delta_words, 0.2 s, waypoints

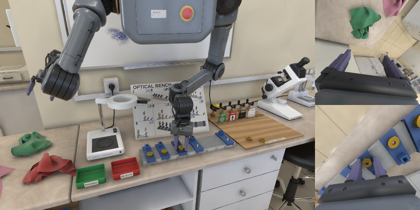R 100 513 729, -1 100 0, -97 -1 23, 34. L -583 305 883, -56 82 -8, -65 -50 -58, 94. Base. Camera 562, -1 39 92, 100 2 0

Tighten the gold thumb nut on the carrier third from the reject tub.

R right 1 ccw 7 tipright 1 close 34 L up 1 near 1 tipaway 0 B500500500
